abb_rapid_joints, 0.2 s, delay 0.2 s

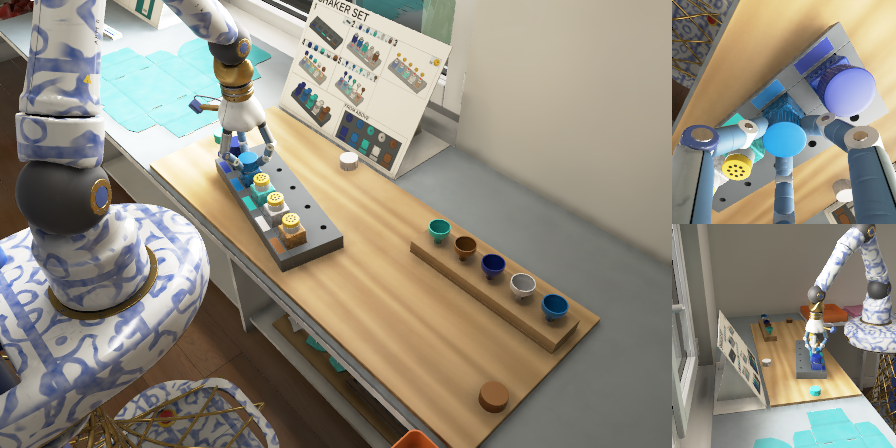R joints -37 30 -17 118 15 34 2, 428 158 102, 0 0 -100, 99 13 0, 33, tips 0 -25 145, 22 13 146, -21 12 145. Torso joints 505. Base. Camera -40 -661 798, 47 55 -69, 75 -66 -2
MoveAbsJ [-37.4,29.6,-16.9,118.3,15.2,34.0,2.5], vmax, fine, tool0;
g_MoveTo 33.4;
Set_thumb [0.0,-24.9,145.0];
Set_index [22.1,12.6,145.8];
Set_middle [-20.6,12.0,145.4];
Set_torso [505.5];
Set_base [0.0,0.0,0.0];

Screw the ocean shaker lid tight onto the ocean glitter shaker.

MoveAbsJ [-47.6,32.1,-29.0,118.4,25.8,35.5,41.9], vmax, fine, tool0;
g_MoveTo 18.5;
Set_thumb [0.0,2.2,130.4];
Set_index [-12.9,-8.0,120.9];
Set_middle [12.9,-7.5,121.7];
